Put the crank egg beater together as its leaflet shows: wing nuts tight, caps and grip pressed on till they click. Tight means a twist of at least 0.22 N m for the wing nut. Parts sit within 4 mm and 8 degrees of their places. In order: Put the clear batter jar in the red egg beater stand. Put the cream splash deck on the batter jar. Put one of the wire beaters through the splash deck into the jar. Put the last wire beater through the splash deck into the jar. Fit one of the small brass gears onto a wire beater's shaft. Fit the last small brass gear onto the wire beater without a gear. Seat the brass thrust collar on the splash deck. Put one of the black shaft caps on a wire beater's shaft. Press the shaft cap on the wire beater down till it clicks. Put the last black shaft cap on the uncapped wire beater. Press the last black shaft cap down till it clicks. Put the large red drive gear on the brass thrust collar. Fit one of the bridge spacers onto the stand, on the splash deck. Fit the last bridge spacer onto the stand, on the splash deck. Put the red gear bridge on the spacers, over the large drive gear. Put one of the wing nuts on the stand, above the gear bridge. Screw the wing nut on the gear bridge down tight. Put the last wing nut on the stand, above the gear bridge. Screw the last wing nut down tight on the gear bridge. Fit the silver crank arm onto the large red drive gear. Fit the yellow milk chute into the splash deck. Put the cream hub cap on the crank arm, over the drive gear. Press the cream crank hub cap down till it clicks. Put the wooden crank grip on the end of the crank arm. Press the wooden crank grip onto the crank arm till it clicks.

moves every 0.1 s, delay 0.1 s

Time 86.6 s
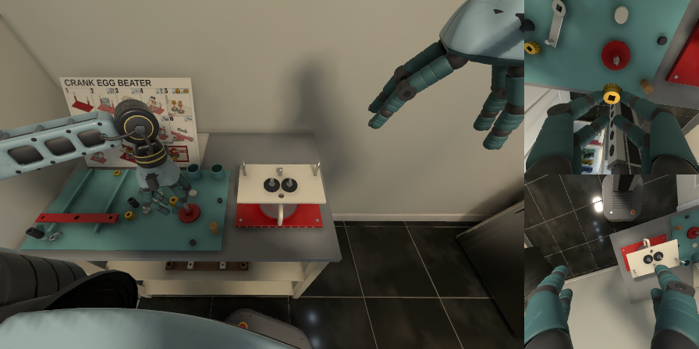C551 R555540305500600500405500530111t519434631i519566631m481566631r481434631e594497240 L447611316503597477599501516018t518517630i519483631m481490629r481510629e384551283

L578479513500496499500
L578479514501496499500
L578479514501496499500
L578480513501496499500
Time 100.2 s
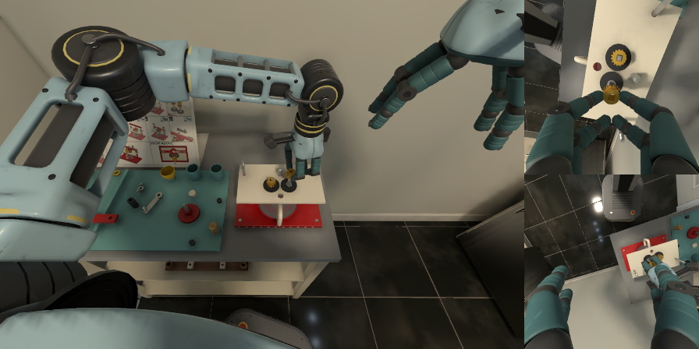C552 R555540305500600500405500530111t519434631i519566631m481566631r481434631e593497239 L523599333499600502477497597018t519517631i519482631m481492628r481508628e448533318

L500511499i502509497
L499510499i502509497
L499511499i502509497
L499514499i502509497
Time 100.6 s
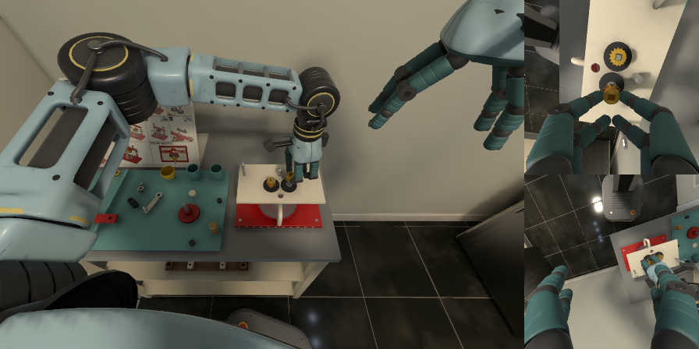C552 R555540305500600500405500530111t519434631i519566631m481566631r481434631e593497239 L523602333500600502481499598018t519517631i519482631m481492628r481508628e448535319

L499517499i502509497
L499514499i502509497
Li502509497
Li502509497
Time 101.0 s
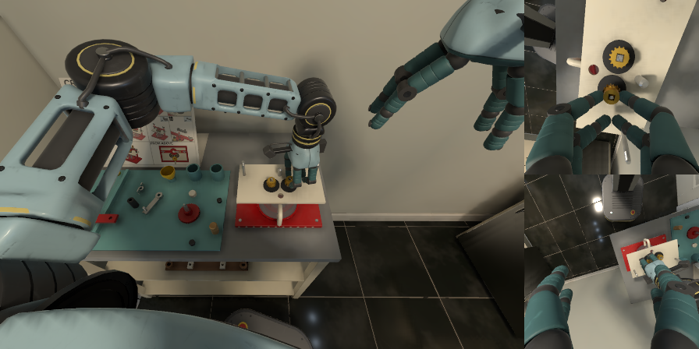C552 R555540305500600500405500530111t519434631i519566631m481566631r481434631e593497239 L523607333500600501481499598018t519517631i519482631m481492628r481508628e448537319

Li502509497
Li502509497
Li502509497
Li502509497
Li502509497
L499500499i503509497
Li503509497
L498500500i503509497
Li503509497
Li503509497
L499500499i503509497
Li503509497
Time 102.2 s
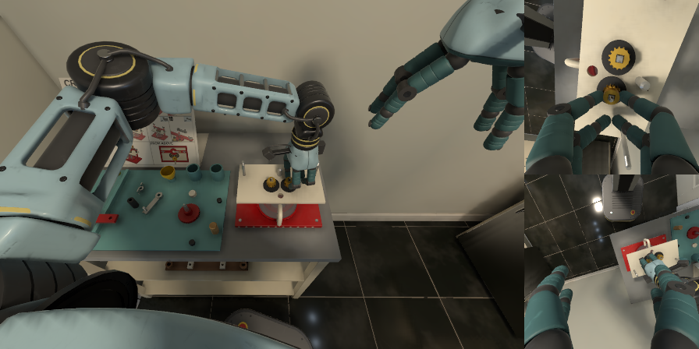C551 R555540305500600500405500530111t519434631i519566631m481566631r481434631e593497240 L522608333500600502481499598019t519517631i519482631m481492628r481508628e448538319

Li503509497
Lt500498500i501504499
Lt500499500i500499500
Lt500502500i500498500m500498500r500502500
Lt500504500i500496500m500495500r500505500
Lt500506500i500494500m500490501r500510501
Li500495500m500489502r500511502
Li500498500m500491502r500509502
Lm500494502r500506502
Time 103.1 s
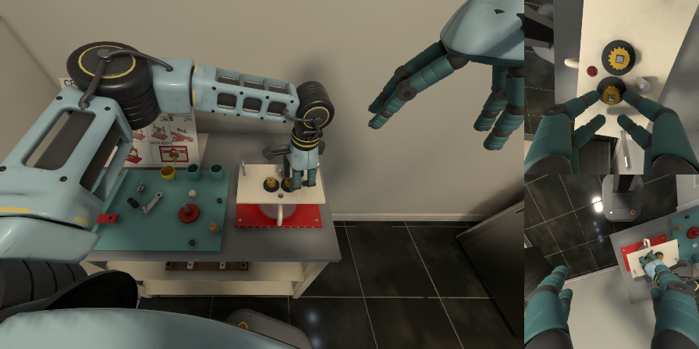C552 R555540305500600500405500530111t519434631i519566631m481566631r481434631e593497239 L522608333500600501481499598030t519523631i519476631m481482629r481517630e448538319

Lm500496501r500504501
hold
L499497499
L499492499
L500486499
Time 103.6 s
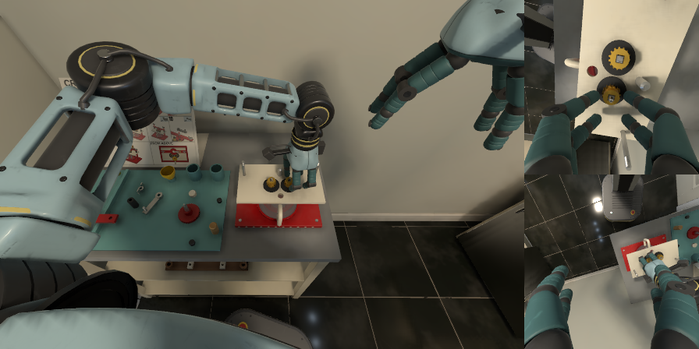C552 R555540305500600500405500530111t519434631i519566631m481566631r481434631e593497239 L522608333500600502481499598030t519523631i519476631m481478631r481522631e448538319

L500480499
L500476499
L500476499
L499480499
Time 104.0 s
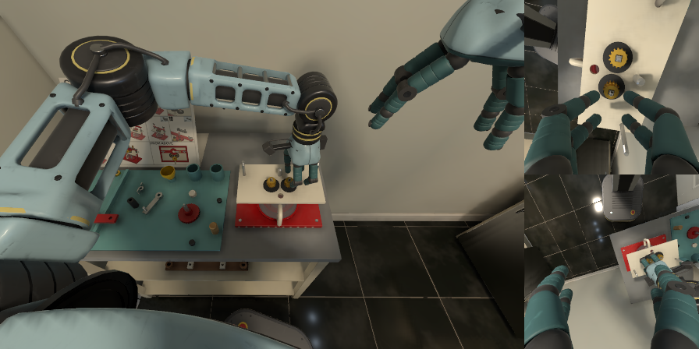C552 R555540305500600500405500530111t519434631i519566631m481566631r481434631e593497239 L523603333500600502481498598030t519523631i519476631m481478631r481522631e448536319

hold
hold
hold
hold
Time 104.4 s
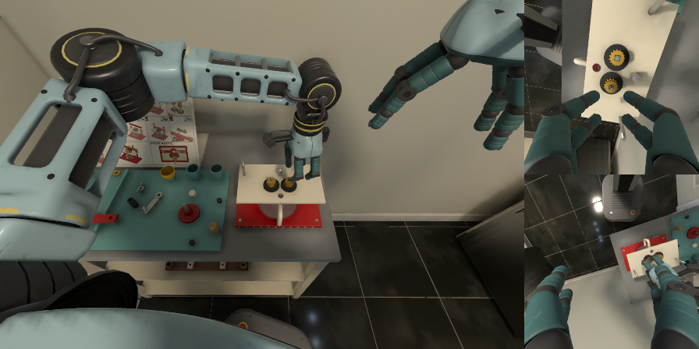C551 R555540305500600500405500530111t519434631i519566631m481566631r481434631e593497240 L522598333500600502481499598030t519523631i519476631m481478631r481522631e447534319

L500499499
hold
Lt500502501i500498501m500497501r500503501
Lt500512503i500488503m500487503r500513503
Lt500527503i500473503m500472503r500528503
Lt500535500i500463500m500463500r500537500
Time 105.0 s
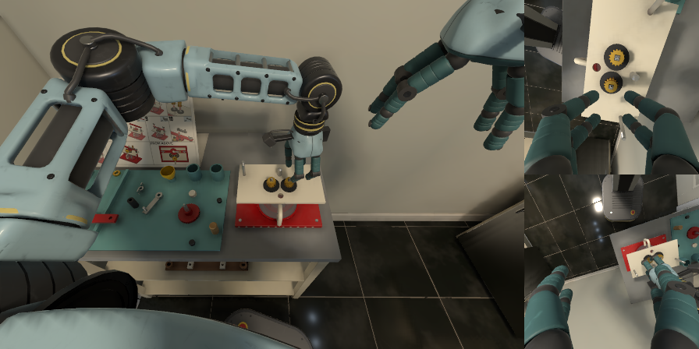C552 R555540305500600500405500530111t519434631i519566631m481566631r481434631e593497239 L523598333500600502481499598036t519526632i519474632m481475632r481525632e447534319

Lt500531497i500467498m500467498r500533498
hold
hold
Li500496498
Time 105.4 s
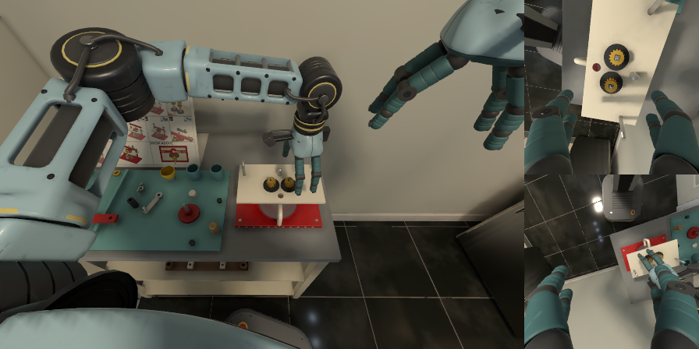C552 R555540305500600500405500530111t519434631i519566631m481566631r481434631e593497239 L523598333500600502481499598109t519563632i519438633m481438632r481562633e447534319

Li500499499
L496495500t500488500i500511499m500511499r500489499
L490488501i500512500
L476484503500498500500t500489499i500511499m500510499
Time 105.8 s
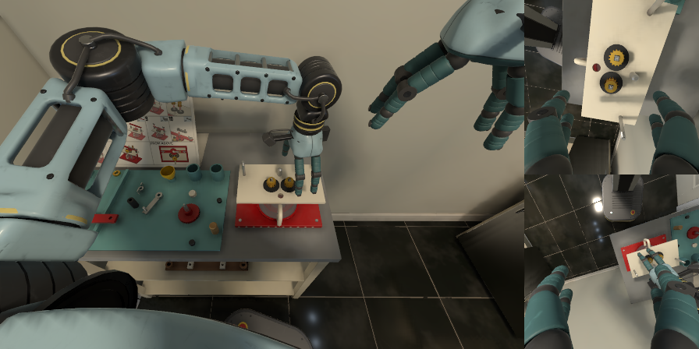C552 R555540305500600500405500530111t519434631i519566631m481566631r481434631e593497239 L522598333500600502481499598111t519563632i519436631m481436632r481564632e447534318

L458485506500497500500t500490499i500510499m500510499r500490499
L441489510500495501500t500489497i500511500m500512499r500489500
L428494513500495501500t500487491i500512494m500512495r500488496
L420497514499494501500t500484485i500513488m500513488r500488489e433502484
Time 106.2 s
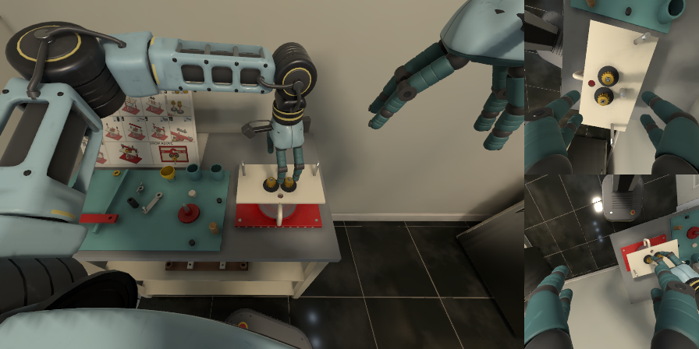C551 R555540305500600500405500530111t519434631i519566631m481566631r481434631e593497239 L512593335500600502479498598081t519547630i519450631m481450631r481550631e437532318

L417499515499494501500t500485484i500517483m500517483r500485484
L415499515499493501500t500488488i500514485m500514485r500485484
L415499515500493501500t500492492i500511488m500511488r500488487
L415500514500493501500t500497497i500504495m500504495r500492492
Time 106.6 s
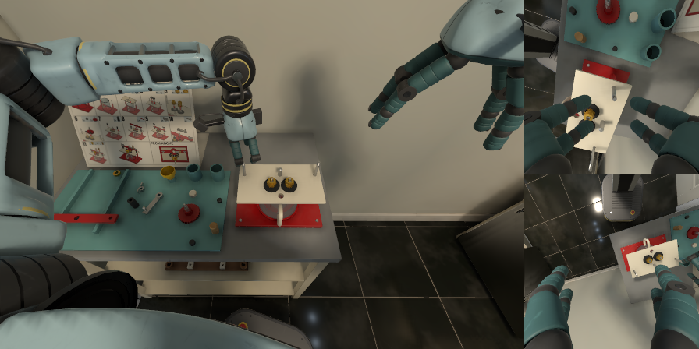C552 R555540305500600500405500530111t519434631i519566631m481566631r481434631e593497239 L484592341501600502472499596041t519527612i519470615m481470615r481531616e416533312

L415500514499493501500t500498498i500503497m500503497r500497497
L415500514499494501500i500502498m500502498r500498498
L415500515499494501500t500499499i500503499m500503499r500498500
L415500515500494501500i500502499m500502499r500499499
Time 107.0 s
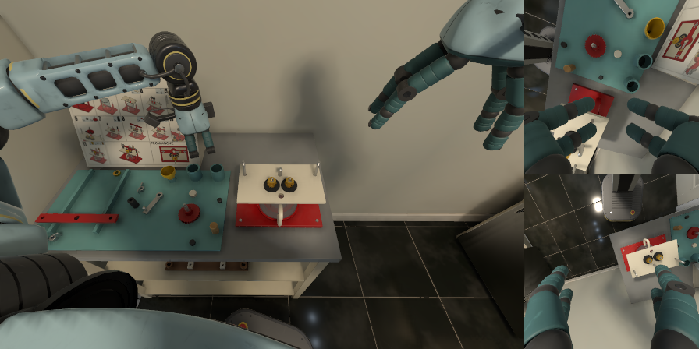C551 R555540305500600500405500530111t519434631i519566631m481566631r481434631e594497240 L458592346501600501465499594034t519525610i519474610m481474610r481526610e398539301

L415501514500493502500t500498499i500503499m500503499r500498499
L415505514500493502500t500501500i500500499m500500499r500500499
L417511514500493502500t500501500
L419521514500493501500
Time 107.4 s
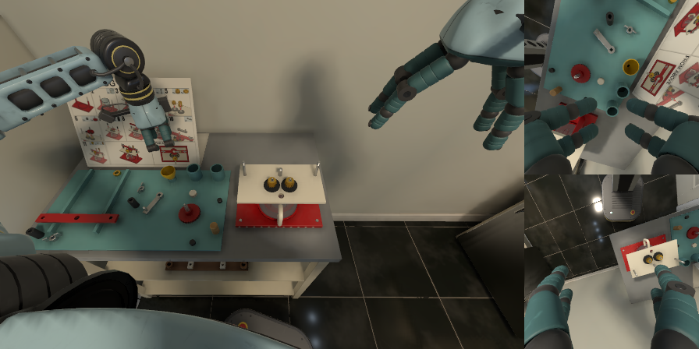C551 R555540305500600500405500530111t519434631i519566631m481566631r481434631e594497240 L432593351501600501459500591032t519524609i519476610m481476609r481524610e388545289

L422531513500494501500
L426540512500494502500
L428545511500494502500
L430549511500495502500
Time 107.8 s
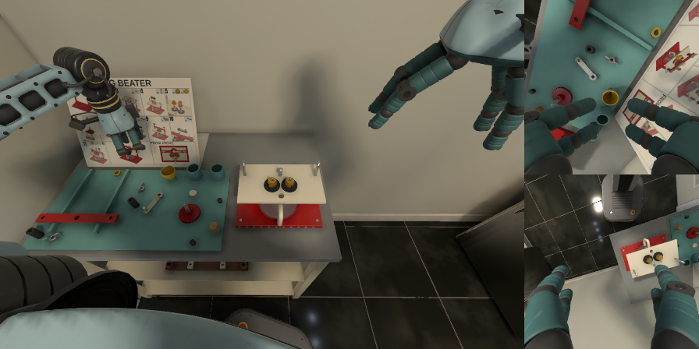C551 R555540305500600500405500530111t519434631i519566631m481566631r481434631e594497240 L409603355501600500453500588033t519525609i519475609m481475609r481525609e384549283

L431550511500495502500
L431551511501495502500
Re499500502 L432551511501494501500e510501519
L435549511501495502500
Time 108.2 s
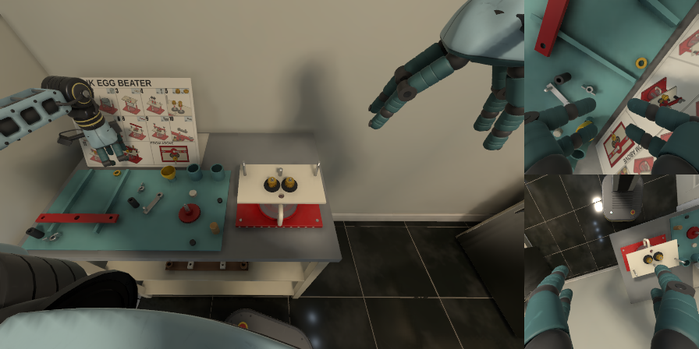C551 R555540305500600500405500530111t519434631i519566631m481566631r481434631e594497240 L388619359501600499448501585033t519525609i519475609m481475609r481525609e384551283

L440544510502495502500
L451537508
L464530506502497502500
L478521504
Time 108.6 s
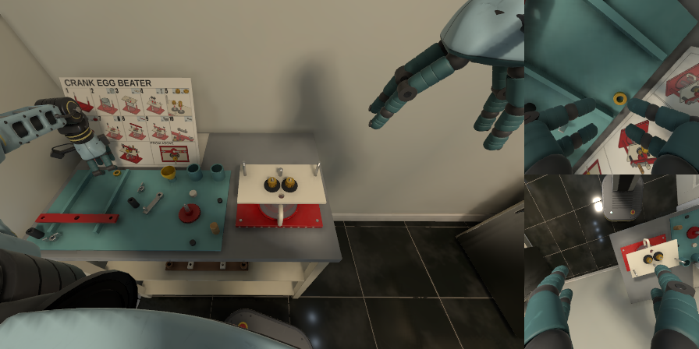C552 R555540305500600500405500530111t519434631i519566631m481566631r481434631e594497239 L370633362501600499444502583033t519525609i519475609m481475609r481525609e390552292

L488512502
hold
hold
hold
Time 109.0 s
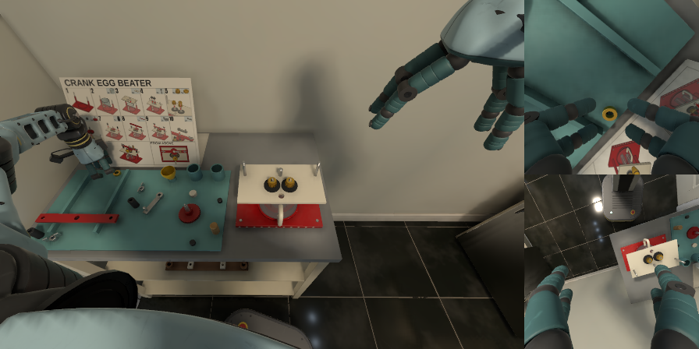C552 R555540305500600500405500530111t519434631i519566631m481566631r481434631e594497239 L366637363500600500443501582033t519525609i519475609m481475609r481525609e393555296

hold
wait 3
L502498498
L503498498
hold
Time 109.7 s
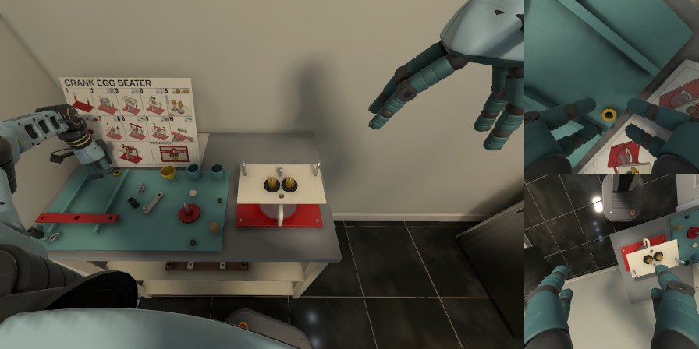C552 R555540305500600500405500530111t519434631i519566631m481566631r481434631e594497240 L366637363500600500443500582033t519525609i519475609m481475609r481525609e393555296

hold
hold
hold
L501506497
L502512496
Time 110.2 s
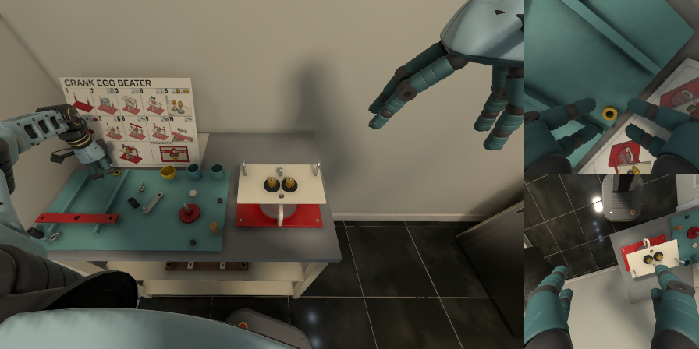C552 R555540305500600500405500530111t519434631i519566631m481566631r481434631e594497240 L366637363500600500443500582033t519525609i519475609m481475609r481525609e393555296

L502517496
L502517497
L501512498
hold
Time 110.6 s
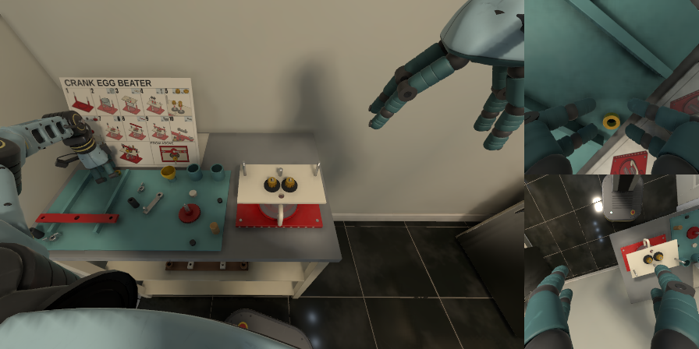C551 R555540305500600500405500530111t519434631i519566631m481566631r481434631e594497240 L367642363500600500443500582033t519525609i519475609m481475609r481525609e394557297

hold
hold
hold
L501499498500494500500t500495500i500505500m500505500r500495500
L502499498500489500500
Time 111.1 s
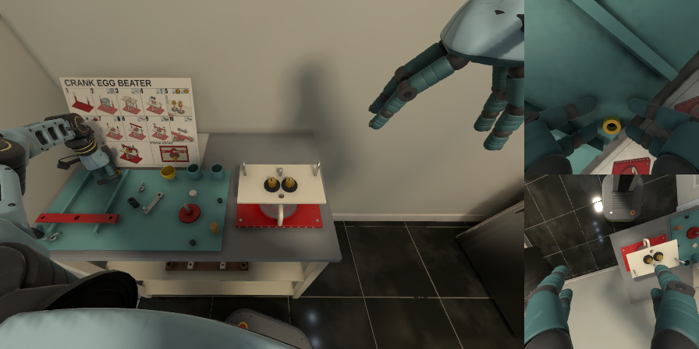C551 R555540305500600500405500530111t519434631i519566631m481566631r481434631e594497240 L367644362500600500443500582033t519525609i519475609m481475609r481525609e395558298

L503499497500484500500t500495500m500505500
L503499497501485500500t500495500i500505500m500505500r500495500
L501498498501499500500t500495500i500505500m500505500r500495500
L499499500500515500500t500495500i500505500m500505500r500495500
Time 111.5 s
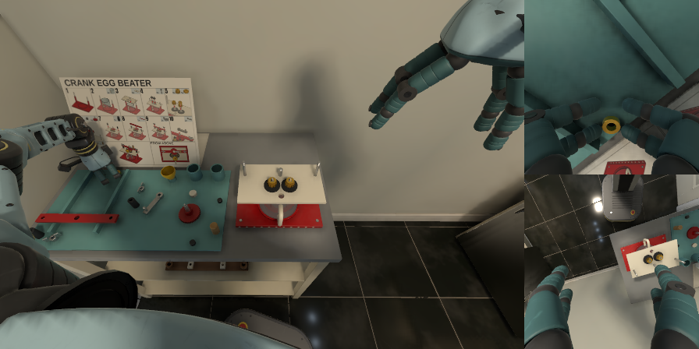C552 R555540305500600500405500530111t519434631i519566631m481566631r481434631e594497239 L367644362500600500431500573021t519518609i519481609m481481609r481519609e394558297

L497498501500527500500t500495500i500505500m500505500r500495500
L498499502500530500500t500495500i500505500m500505500r500495500
L500499500500514500500t500495500i500505500m500500499r500500499
L502500498500493501500t500495500i500505500m500499500r500501500
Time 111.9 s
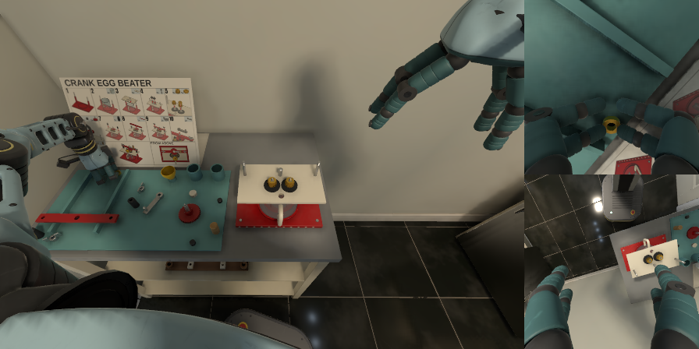C551 R555540305500600500405500530111t519434631i519566631m481566631r481434631e594497240 L366644363500600500451500587009t519512609i519487609m481486609r481514609e395559298

L503500495500476501500t500495500i500505500
L504499495500471500500t500495500i500505500
L502499497500486500500t500496500i500505500
L500499499500507500500t500499499i500501499m500502499r500498499
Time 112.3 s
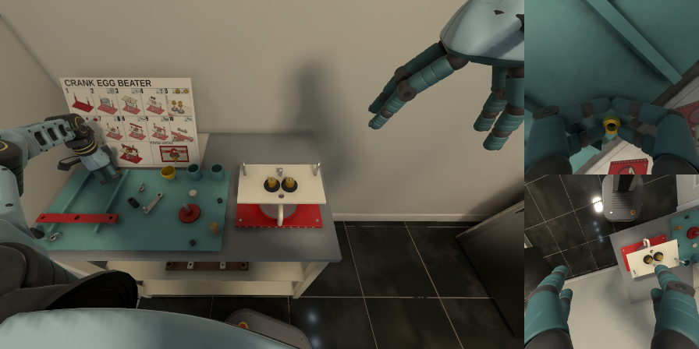C551 R555540305500600500405500530111t519434631i519566631m481566631r481434631e594497240 L367644362500600500435500576000t519506609i519492609m481485609r481515609e394558297

L498499502500524500500t500499499i500502498m500504499r500496499
L498498502500529500500i500503498
L499498500500514500500i500503498
L502498498500494500500
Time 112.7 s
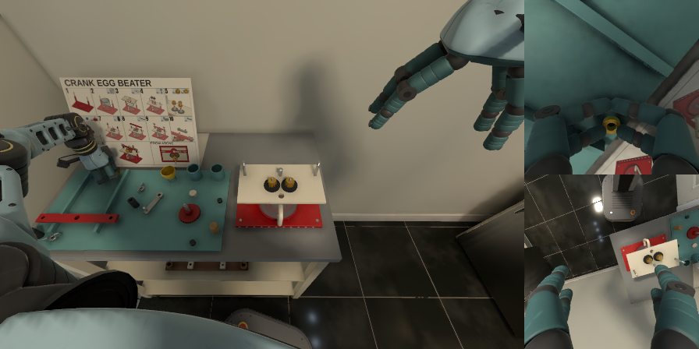C551 R555540305500600500405500530111t519434631i519566631m481566631r481434631e594497240 L366644363500600500451500587000t519506609i519493609m481486609r481514609e395559298

L503498496500479500500
L503498495500476500500e498494499
L502498497500489500500
L500498499500503500500
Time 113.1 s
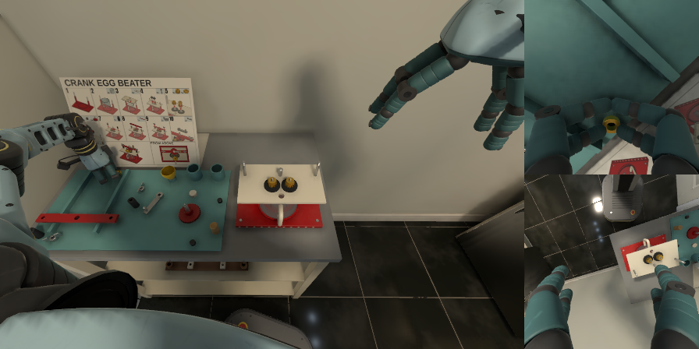C551 R555540305500600500405500530111t519434631i519566631m481566631r481434631e594497240 L367644362500600500437500578000t519506609i519493609m481486609r481514609e394558297

L500496500500509500500
L500493500
L501489499
L502486498
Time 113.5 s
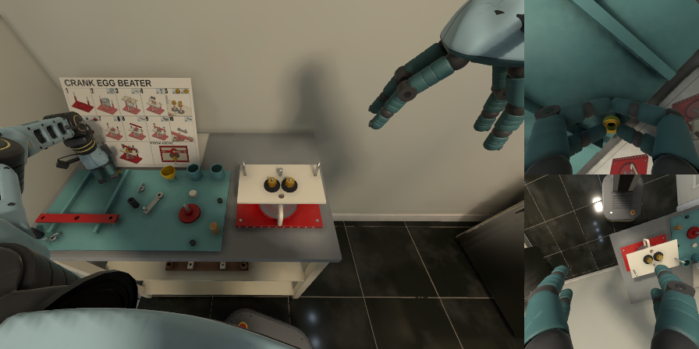C552 R555540305500600500405500530111t519434631i519566631m481566631r481434631e594497239 L367643363500600500442500582000t519506609i519493609m481486609r481514609e394557298

L507481497501503500500
L513475496500505500500
L525467496500510500500
L535461495500515500500
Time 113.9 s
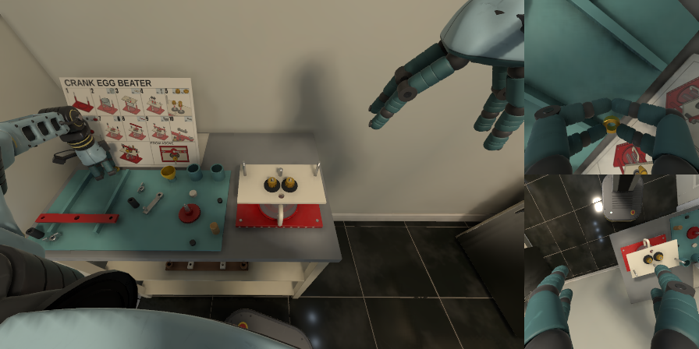C552 R555540305500600500405500530111t519434631i519566631m481566631r481434631e594497239 L369637362500600500445500584000t519506609i519493609m481486609r481514609e392554295

L544456494500519500500t500499499i500501498
L550454493500521500500
L552452492500522501500
L553452492499523500500i500502499
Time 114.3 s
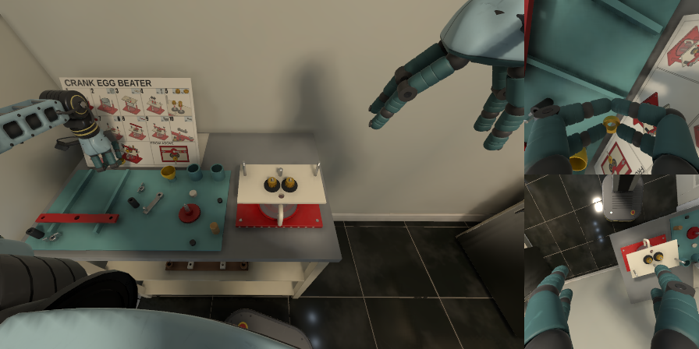C551 R555540305500600500405500530111t519434631i519566631m481566631r481434631e594497240 L382624361500600501463499593000t519506609i519493608m481486609r481514609e386551287

L554452492499523500500
L554452492499523500500
L554453492499523500500
L555454491499523500500
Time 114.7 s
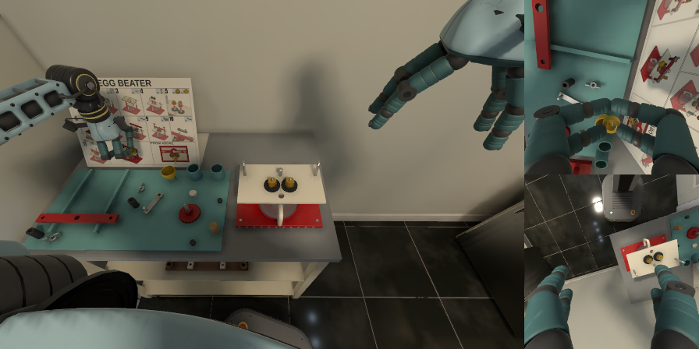C551 R555540305500600500405500530111t519434631i519566631m481566631r481434631e594497240 L398609359499600501486499599000t519506609i519493609m481486609r481514609e384550283

L558457491499525500500
L561462491499526500500
L564470491499528500500
L567479491499529500500
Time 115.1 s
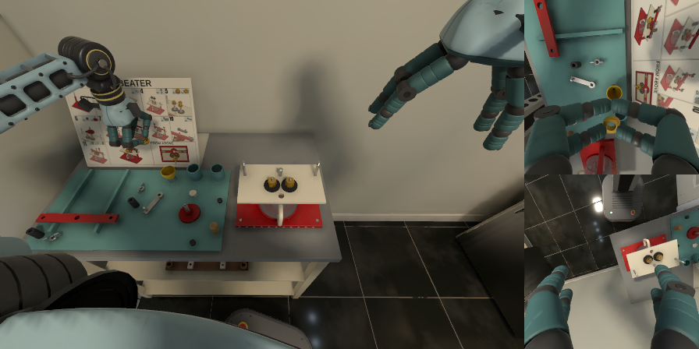C551 R555540305500600500405500530111t519434631i519566631m481566631r481434631e594497240 L416596357498600501513499599000t519506609i519493609m481486609r481514609e386547286

L570487490499530500500
L571493490499530500500
L572497489499531500500
L572499489499531500500e528487530
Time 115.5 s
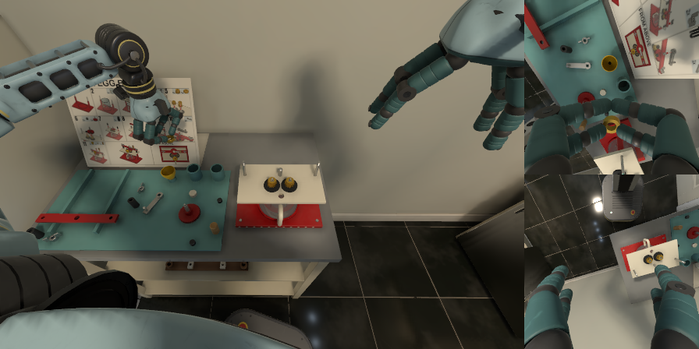C551 R555540305500600500405500530111t519434631i519566631m481566631r481434631e594497240 L437592355497600501543500590000t519506609i519493609m481486609r481514609e390544293

L573500489499531499500e532487531
L573500489499531499500e536486531
L573501489499531499500e540488531
L573500489500531499500e543489530
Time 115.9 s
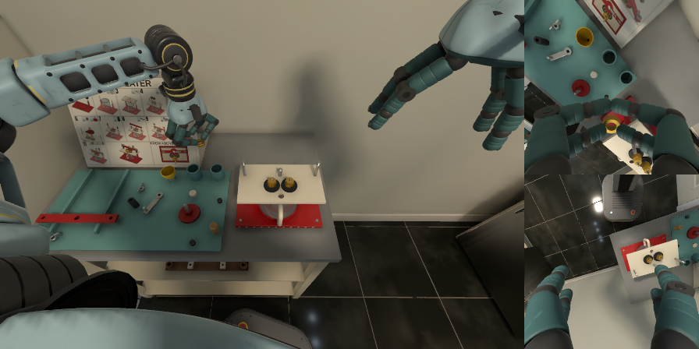C552 R555540305500600500405500530111t519434631i519566631m481566631r481434631e594497240 L459592352497600502570501572000t519506609i519493609m481486609r481514609e399540302

L572500490500531499500e547491529
L573500489500531499500e550492527
L572501489500531499500
L572502489500530499500
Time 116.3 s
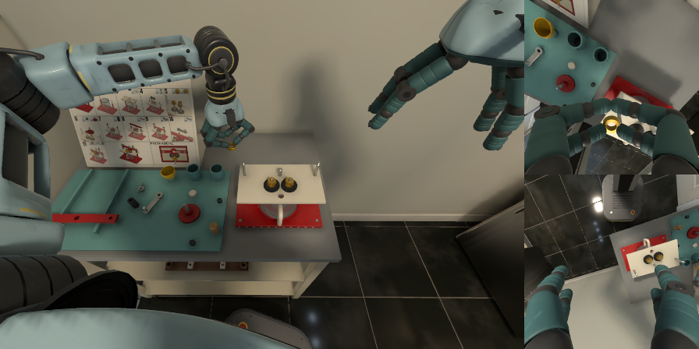C552 R555540305500600500405500530111t519434631i519566631m481566631r481434631e593497240 L480592350498600502589501545000t519506609i519493609m481486609r481514609e413536311

L572504489500530499500
L570509489500529499500
L561519491500526499500
L548530492500521499500
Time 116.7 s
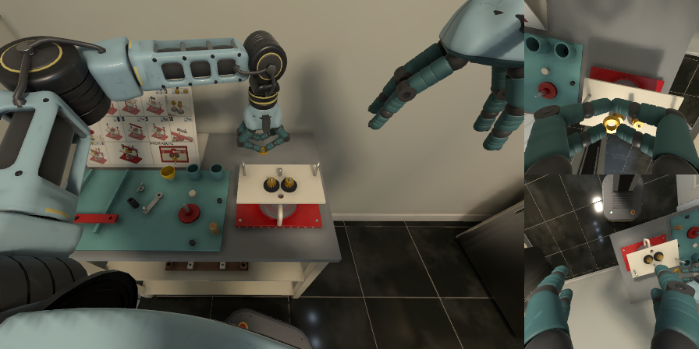C552 R555540305500600500405500530111t519434631i519566631m481566631r481434631e593497239 L502593347498600503599501515000t519506609i519493609m481486609r481514609e429535317

L531533494
L516531496500507499500
L507521497
L502512498
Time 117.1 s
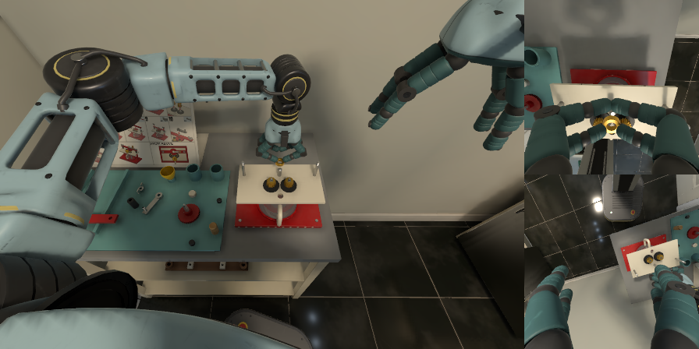C552 R555540305500600500405500530111t519434631i519566631m481566631r481434631e593497239 L512603346499600503600501501000t519506609i519493609m481486609r481514609e440539319

hold
hold
hold
hold
hold
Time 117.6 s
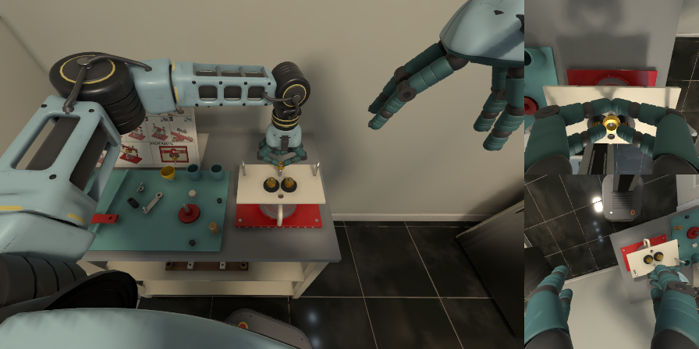C552 R555540305500600500405500530111t519434631i519566631m481566631r481434631e593497239 L512605346499600503600501500000t519506609i519493609m481486609r481514609e440541320

Li500501499
L499500499
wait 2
L498503499499500499500
L498507499498500499500i500502499
L499510499
L499511499
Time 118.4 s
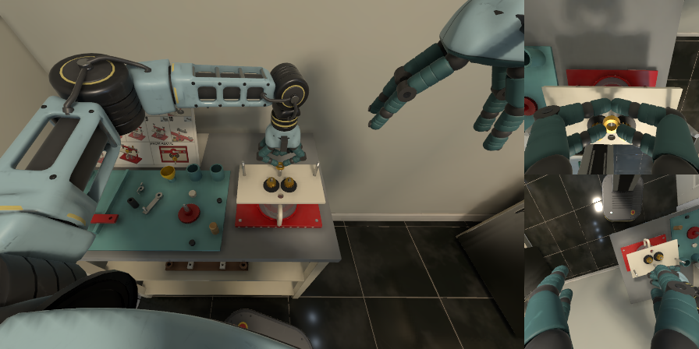C552 R555540305500600500405500530111t519434631i519566631m481566631r481434631e593497239 L512606346500600502600500500000t519506609i519492609m481486609r481514609e440541320

L500513499
L499515499
L499517499
L499517499
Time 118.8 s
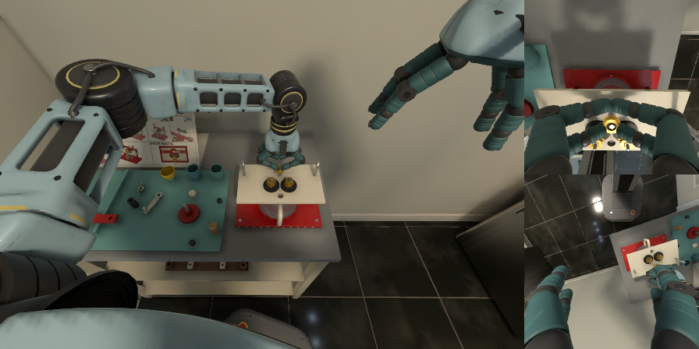C552 R555540305500600500405500530111t519434631i519566631m481566631r481434631e593497239 L512609346500600501600500500000t519506609i519493609m481486609r481514609e440543320

L499512499
L499507499
hold
hold
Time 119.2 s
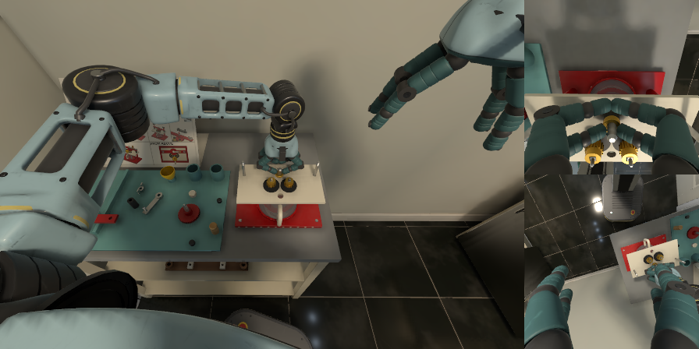C552 R555540305500600500405500530111t519434631i519566631m481566631r481434631e593497239 L512614346500600501600500500000t519506609i519493609m481486609r481514610e440545320

hold
hold
Lt500504500i500497500m500499499r500500499
Lt500513501i500489501m500494500r500506500
Lt500514501i500484501m500490500r500510500
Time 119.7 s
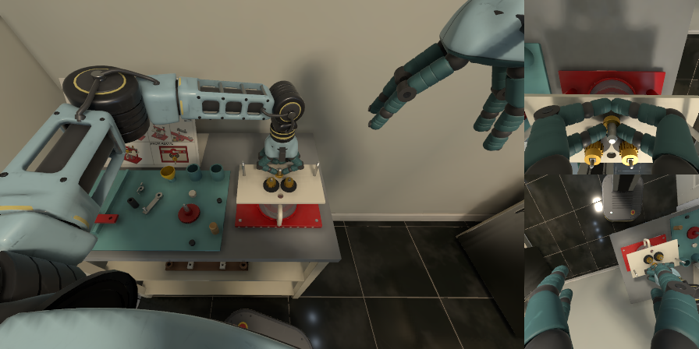C552 R555540305500600500405500530111t519434631i519566631m481566631r481434631e593497239 L512614346500600501600500500000t519506609i519493609m481486609r481514609e440546320

Lt500514500i500486500m500490500r500510500
hold
Lm500497500r500503500
L500499499t500502500i500498500
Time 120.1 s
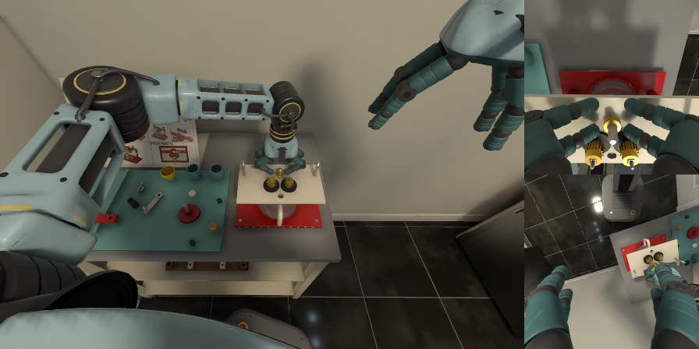C552 R555540305500600500405500530111t519434631i519566631m481566631r481434631e593497239 L512615346500600501600500500029t519522609i519478609m481477609r481523609e440546320

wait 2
L500497499
L500492499
L500485499e500491499
L499474499
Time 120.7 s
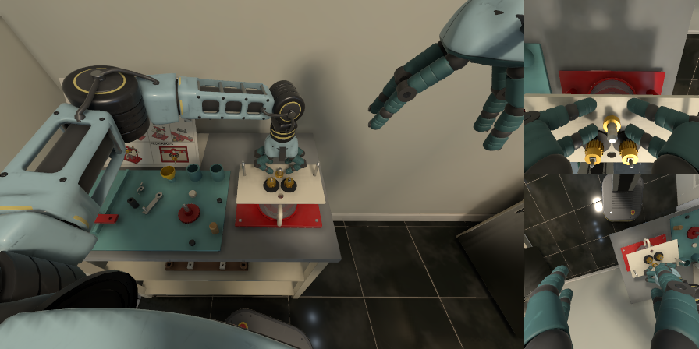C552 R555540305500600500405500530111t519434631i519566631m481566631r481434631e593497239 L512614346500600501600500500032t519524609i519476609m481476609r481524609e440545320

L499466499
L499463499
L500466499
L500477499
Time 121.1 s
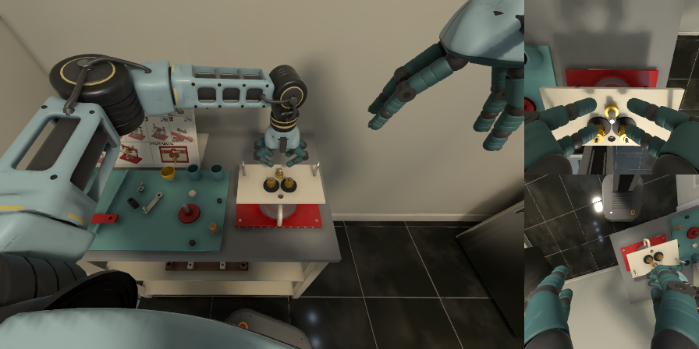C552 R555541305500600500405500530111t519434631i519566631m481566631r481434631e593497239 L512605346500600501600500500032t519524609i519476609m481476609r481524609e440541320

L500487499
hold
hold
hold
